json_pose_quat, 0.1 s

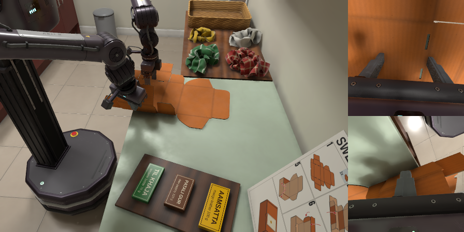R 500 -157 67, 0 36 -93, -95 29 11, 0. L 502 68 15, 0 0 -100, 2 100 0, 85. Base. Camera 753 -792 641, -12 72 -68, 98 18 1
{"right": {"position": [0.500, -0.157, 0.067], "rotation": [0.106, -0.576, 0.797, 0.146], "gripper": 0.000}, "left": {"position": [0.502, 0.068, 0.015], "rotation": [0.001, -0.008, -1.000, 0.000], "gripper": 0.085}, "base": [0.000, 0.000, 0.000]}

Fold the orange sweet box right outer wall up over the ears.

{"right": {"position": [0.502, -0.120, 0.066], "rotation": [0.088, -0.579, 0.801, 0.123]}, "left": {"position": [0.501, 0.068, 0.004], "rotation": [0.004, -0.007, -1.000, 0.000]}, "base": [0.000, 0.000, -0.001]}
